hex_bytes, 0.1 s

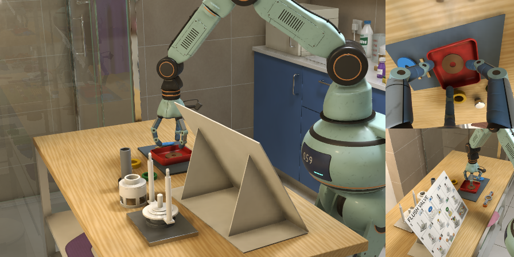R -81 631 1845, 0 100 0, -33 0 -94, 70, tips 0 -43 147, 38 22 147, -37 22 146. Base. Camera 695, -1 30 95, 100 2 0

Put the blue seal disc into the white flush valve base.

7407188078017FB872816800800800800800800800800800800800800
